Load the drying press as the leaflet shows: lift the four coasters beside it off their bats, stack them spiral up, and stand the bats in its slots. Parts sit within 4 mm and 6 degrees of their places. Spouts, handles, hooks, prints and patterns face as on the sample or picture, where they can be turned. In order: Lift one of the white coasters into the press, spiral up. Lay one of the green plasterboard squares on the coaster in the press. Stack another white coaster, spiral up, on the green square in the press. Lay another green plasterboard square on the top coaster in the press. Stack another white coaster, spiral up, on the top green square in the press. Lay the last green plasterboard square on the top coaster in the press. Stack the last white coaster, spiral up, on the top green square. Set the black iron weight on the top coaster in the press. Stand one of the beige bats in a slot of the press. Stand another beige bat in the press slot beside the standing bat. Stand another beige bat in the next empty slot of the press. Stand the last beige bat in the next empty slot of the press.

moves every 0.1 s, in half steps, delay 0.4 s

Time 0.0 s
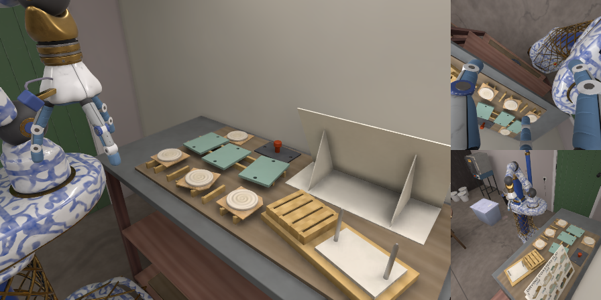C528 R431558367500600500422500562142t500418647i571541647m429541647e350491377

hold
B502495499
B508484495
B514469490
B519457487
B521453486
B519457487
B515468489
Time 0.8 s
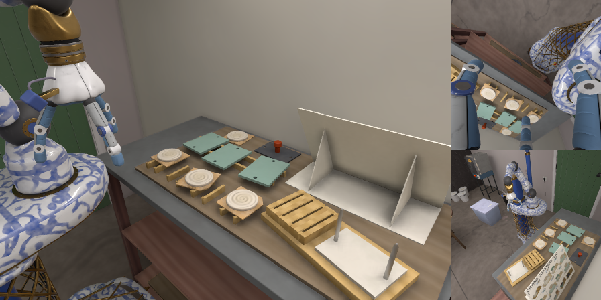C528 R435558365501600500422500563142t500418647i571541647m429541647e352491376

B508483494
hold
B500499500
hold
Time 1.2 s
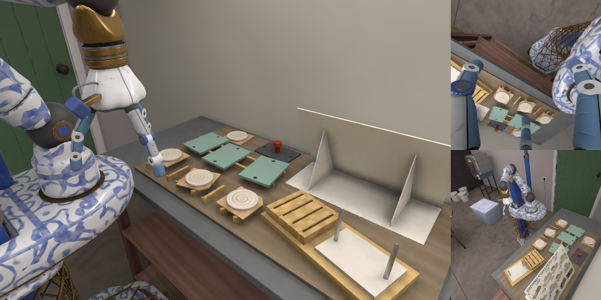C528 R454558357500600500425500566142t500418647i571541647m429541647e371491371

B501497499
B502496499
B503495499
B503494498
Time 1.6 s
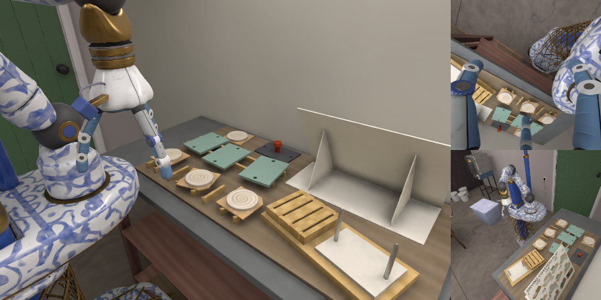C528 R455558356500600500425500566142t500418647i571541647m429541647e375491370

B503493498
B503492498
B503492498
B504492497
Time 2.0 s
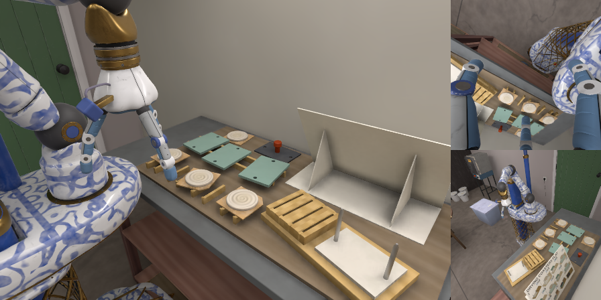C528 R458558355500600500425500567142t500418647i571541647m429541647e377491370

B504491497
B504491497
B504490497
B505490497
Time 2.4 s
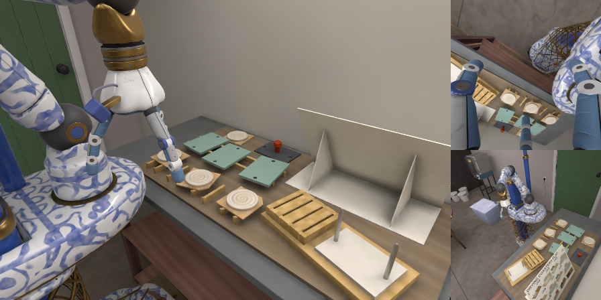C528 R461558354500600500426500567142t500418647i571541647m429541647e380491369

B505490497
B505490497
B505490497
B504490497
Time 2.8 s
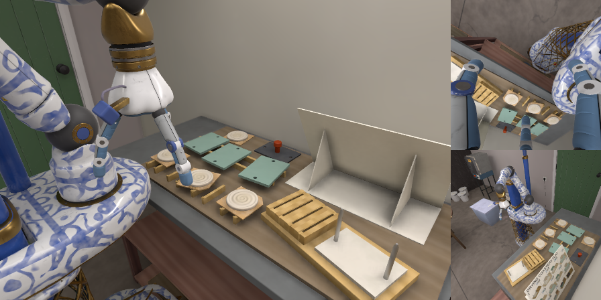C528 R464558352500600500427500568142t500418647i571541647m429541647e383491367

B504491497
B504491497
B504491497
B504491497
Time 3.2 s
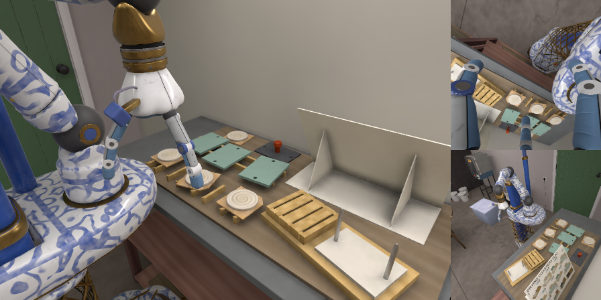C528 R468558350500600500427500568142t500418647i571541647m429541647e388491366

B504492498
B503493498
B503494498
B503495498
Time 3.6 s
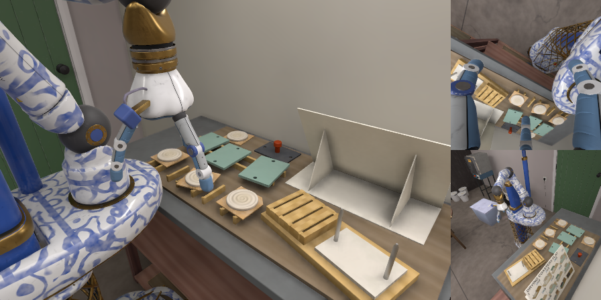C528 R472558348500600500428500569142t500418647i571541647m429541647e391491365

B502496499
B501496499
hold
B501498499
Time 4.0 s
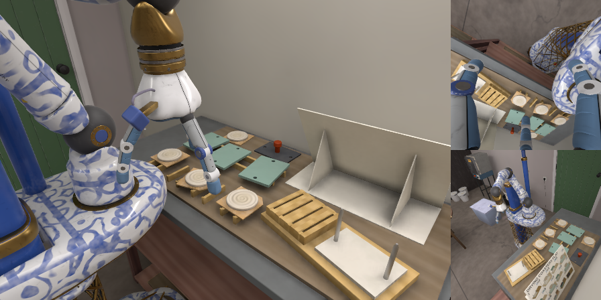C528 R475558346500600500428500570142t500418647i571541647m429541647e394491364

hold
hold
hold
B501499500
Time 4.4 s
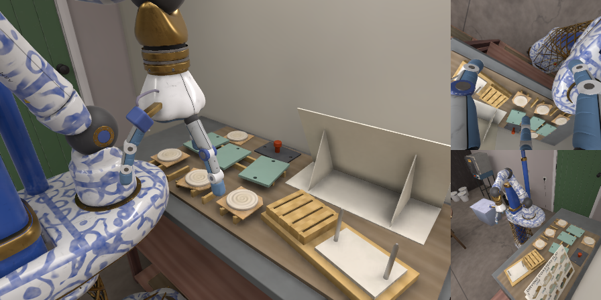C528 R476558345500600500428500570142t500418647i571541647m429541647e396491363

hold
B501498499
B501497499
B501497499
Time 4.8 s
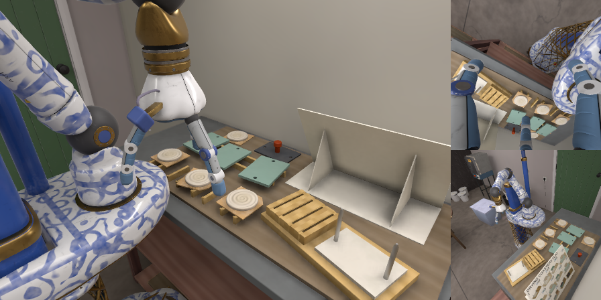C528 R476558345500600500428500570142t500418647i571541647m429541647e396491363

B501497499
B501497499
B502496499
B502496499
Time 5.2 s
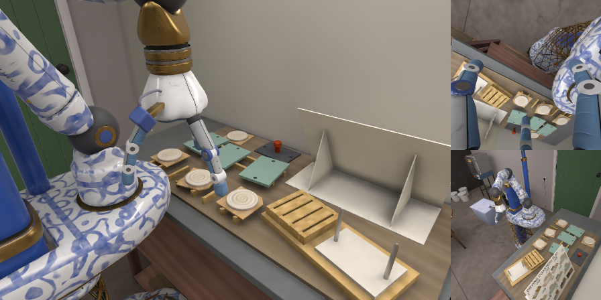C528 R477558345500600500429500570142t500418647i571541647m429541647e397491363

B502496499
B502496499
B502495498
B502495498
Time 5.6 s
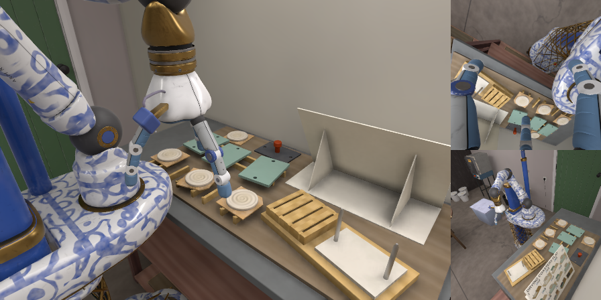C528 R478558344500600500429500570142t500418647i571541647m429541647e398491362

B502495498
B503495499
B503495499
B503495498
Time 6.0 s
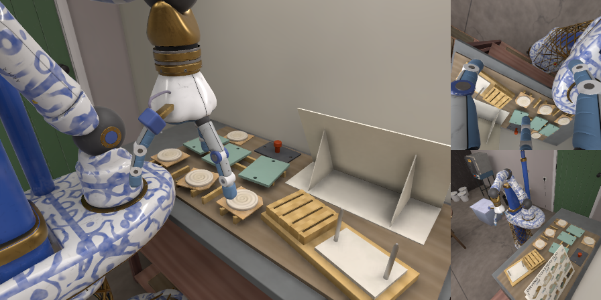C528 R480558343500600500429500570142t500418647i571541647m429541647e400491362

B502495498
B502495498
B502495499
B502495499
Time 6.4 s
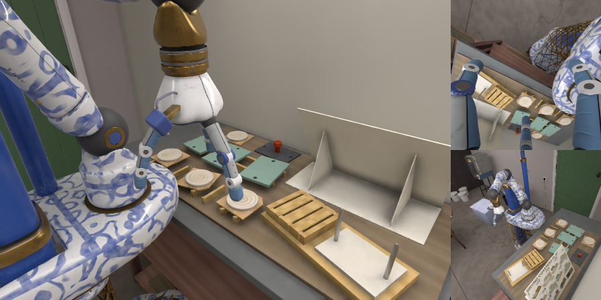C528 R482558342500600500429500571142t500418647i571541647m429541647e402491361

B502495499
B502496498
B502496499
B502497499
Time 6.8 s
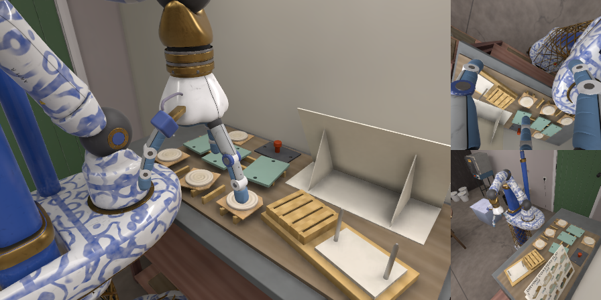C528 R484558341500600500430500571142t500418647i571541647m429541647e404491360

B501497499
B501497499
B501497499
B501498499
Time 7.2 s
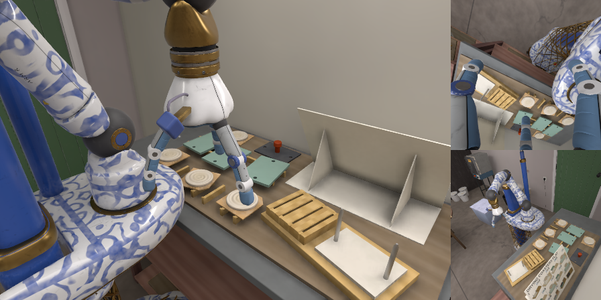C528 R486558340500600500430500571142t500418647i571541647m429541647e406491360

B501498499
hold
hold
hold
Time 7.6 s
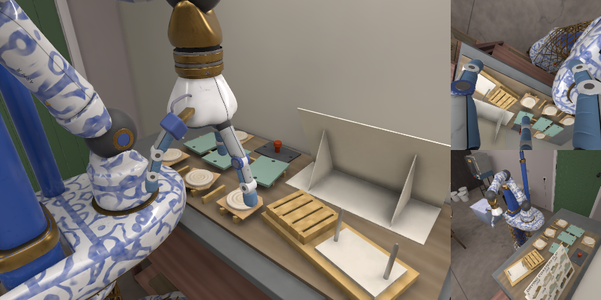C528 R487558339500600500430500572142t500418647i571541647m429541647e407491359

hold
hold
R507498511500504500500
R514494524500508500500
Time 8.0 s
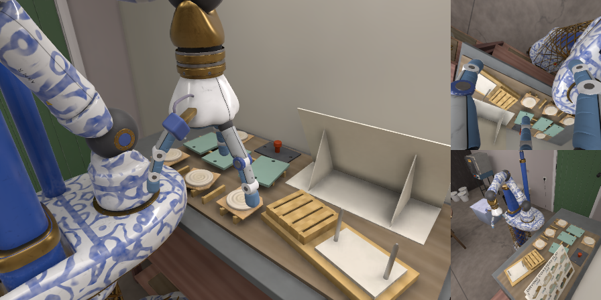C528 R487558339500600500430500572142t500418647i571541647m429541647e408491359

R528492543500516498500
R538492558502524498500
R545496569502530498500
R547500571502532498500
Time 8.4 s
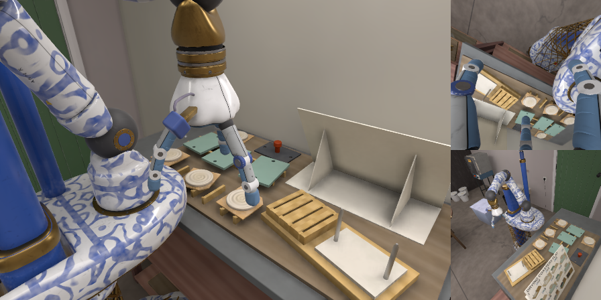C528 R488558340500600500432500573142t500418647i571541647m429541647e408491359

R546502573502534498500
R546502573502538496500
R548502576502542496500
R548504578504546496500
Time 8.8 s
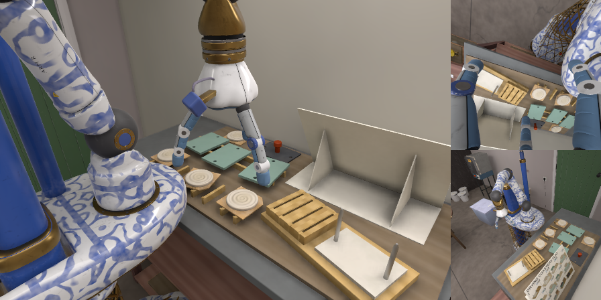C528 R496556353501600500446500584142t500418647i571541647m429541647e414487365

R552506580504550496500
R553506584504552496500
R557506589507556495500
R557508589507560495500
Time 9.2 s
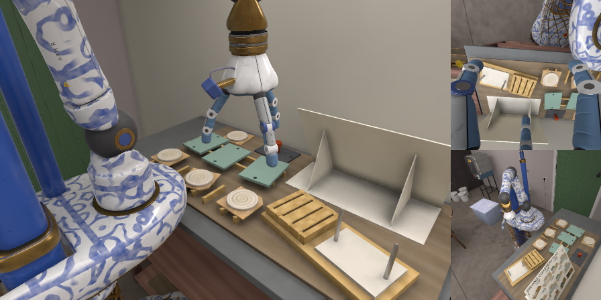C528 R506557368503600501472500596142t500418647i571541647m429541647e423483375

R557508587506562497500
R557508587508560497500
R555508586509560495500
R555510586509560495500
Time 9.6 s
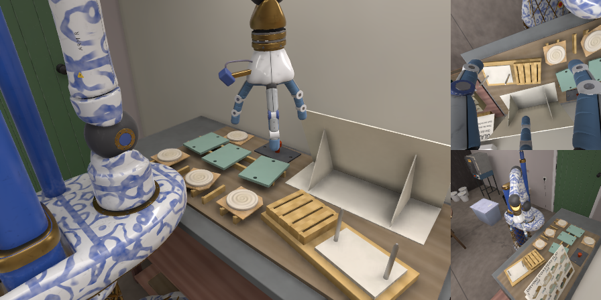C528 R518558387506600502511497599142t500418647i571541647m429541647e433480387

R555510586508560497500
R555512586510560497500
R557512587510562497500
R557512587510560497500
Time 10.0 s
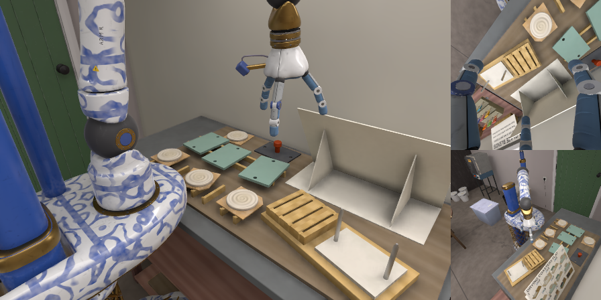C528 R530560405510599503553492584142t500418647i571541647m429541647e443481399

R557514587510558497500e543534571
R555516584510556497500
R552514582510550497500
R552514578510546497500
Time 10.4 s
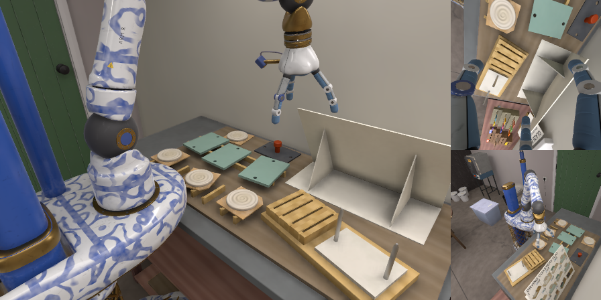C528 R541562423513599504584487553142t500418647i571541647m429541647e453485413

R550516574510542499500
R549518572508540499500
R547518569508536499500
R543520567508532499500
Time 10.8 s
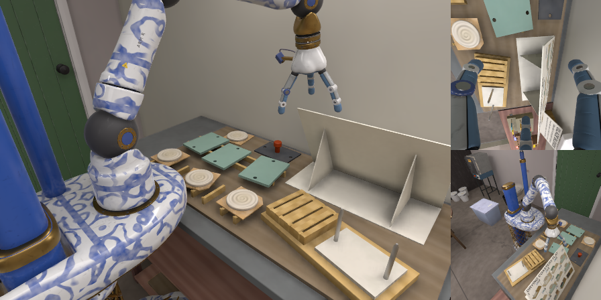C528 R553566441516599505597484516142t500418647i571541647m429541647e462493427

R542526563508530497500
R538532556506526497500
R530526541504520498500
R520520524504512498500
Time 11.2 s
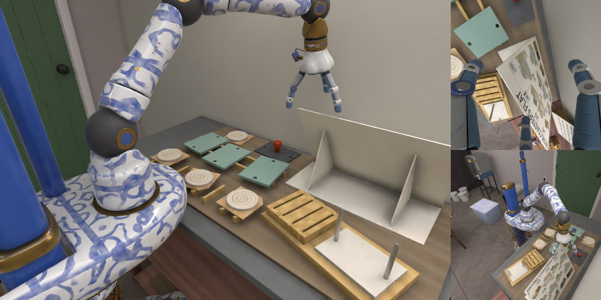C528 R562569454517598506598484490142t500418647i571541647m429541647e472503437

R509510511
hold
R500498500500500500500
hold
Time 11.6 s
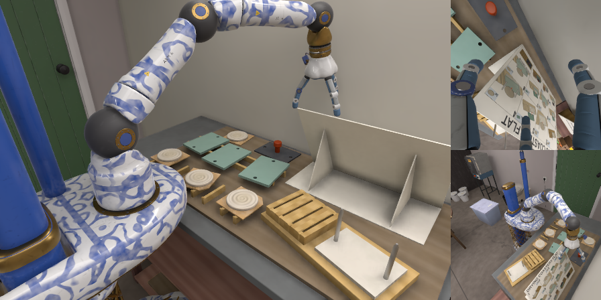C528 R570576467519598507594484469142t500418647i571541647m429541647e479513442

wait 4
R500498498
hold
R500498500
hold
hold
R494490495500504500500
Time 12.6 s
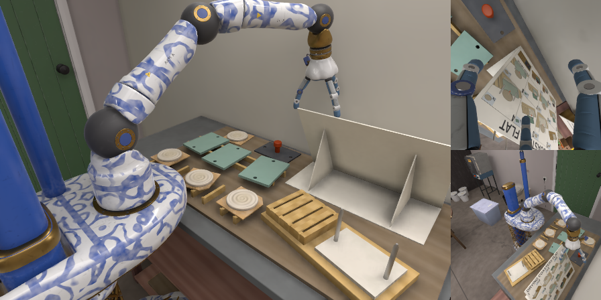C528 R570577467519598507593484468142t500418647i571541647m429541647e480514442

R487478493502508502500t500503500i498499500m502499500
R471458485504514504500t500508500i493496500m507496500
R460448476503520506500t500512500i490494500m510494500e466466496
R449450470503526508500t500510500i491495500m509495500
R443460470503528508500t500508500i491495500m509495500
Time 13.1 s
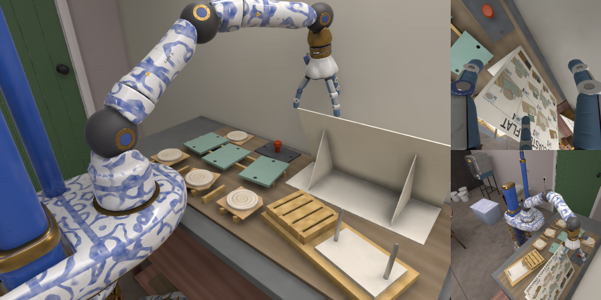C528 R570575467519598507593484466142t500418647i571541647m429541647e480514442

R436474463503532510500t500506500i491495500m509495500
R430488458503536512500t500505500i491495500m509495500
R426504458501540512500t500506500i492495500m508495500
R424516458500544514500t500507500i497498500m503498500
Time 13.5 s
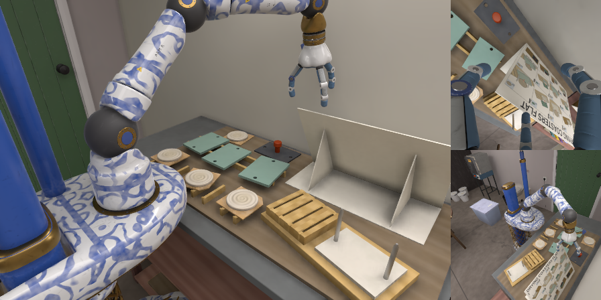C528 R561566462516598507587489452122t500431647i560535647m440535647e473507441

R418530455500548514500t500507500i497498500m503498500
R417542451500554516500t500503500i491495499m509495499e449478488
R417552451500556518500t500497500i499499500m501499500e456486495
R420558455498558518500t500501500
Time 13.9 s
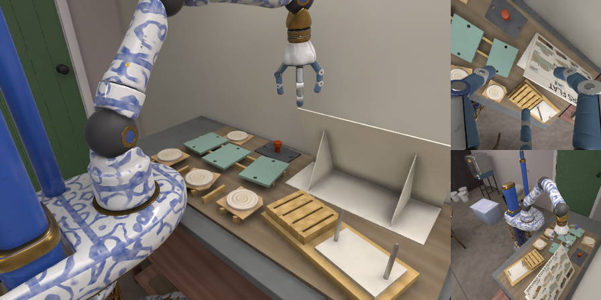C528 R546564454511599507572497430101t500439647i550529647m450529647e461498438

R424564456496560518500
R426568456494560517500
R428572458494558517500
R432574461492556517500
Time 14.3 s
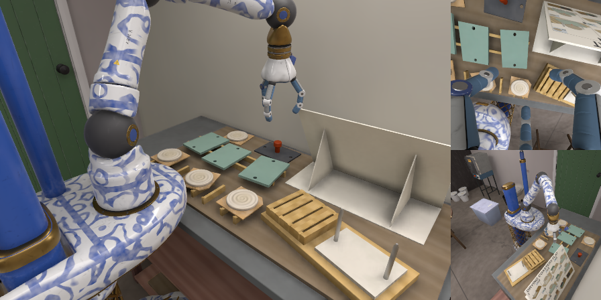C528 R528574444502600506540505408093t500441647i545526647m455526647e450492435

R438572463492552515500
R443570468493546513500
R449568470493542511500
R453566473493538509500
